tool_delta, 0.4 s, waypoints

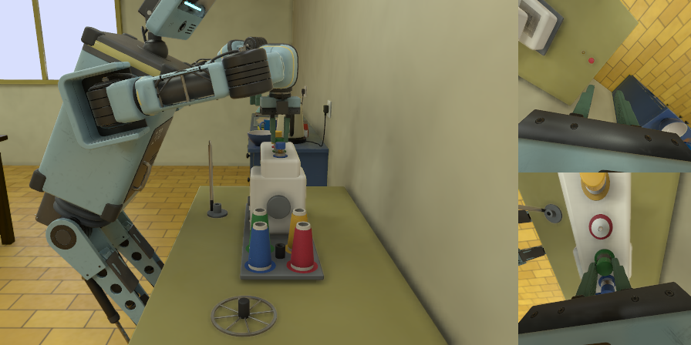R 61 232 1210, 0 100 0, 99 0 12, 27. L -14 171 1638, 0 100 1, -45 -1 89, 37. Base. Camera 517, 0 27 96, 100 0 0

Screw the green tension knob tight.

R499500500501500602473 L500500500
